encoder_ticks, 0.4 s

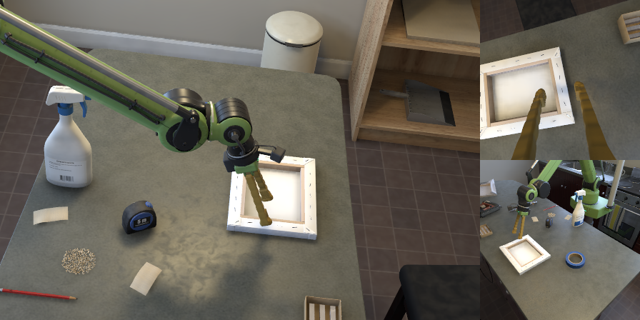R joints -11 37 124 -4 67 12, 915 155 70, 38 1 -92, 1 -100 -1, 60. Torso joints 256. Camera 808 -1091 1336, 2 74 -67, 99 6 10
1920,2467,3455,1998,2809,2182,60,256

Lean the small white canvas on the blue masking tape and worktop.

1922,2510,3476,2001,2814,2180,60,256
